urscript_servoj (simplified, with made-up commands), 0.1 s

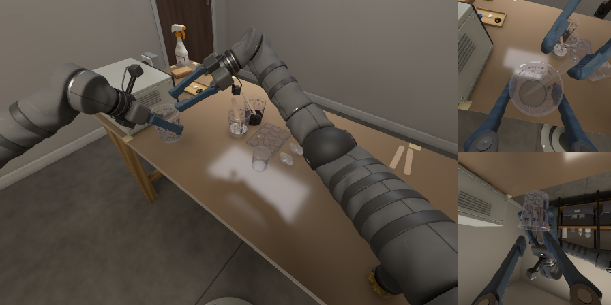R joints 73 -5 -37 49 -119 109 65, 593 173 1122, -30 83 -47, -86 -45 -24, 40. L joints 60 60 -51 119 -133 81 -5, 580 220 1042, 54 -37 -75, -56 -83 0, 81. Camera 100 4 1427, 69 3 -73, 5 -100 0
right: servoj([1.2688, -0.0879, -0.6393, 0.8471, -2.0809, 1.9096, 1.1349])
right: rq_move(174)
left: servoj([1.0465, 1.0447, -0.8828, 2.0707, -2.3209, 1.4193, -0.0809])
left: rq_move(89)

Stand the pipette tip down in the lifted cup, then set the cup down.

right: servoj([1.2898, -0.0648, -0.6404, 0.8364, -2.0696, 1.9368, 1.1157])
left: servoj([1.0463, 1.0458, -0.8830, 2.0741, -2.3284, 1.4220, -0.0706])
left: rq_move(95)
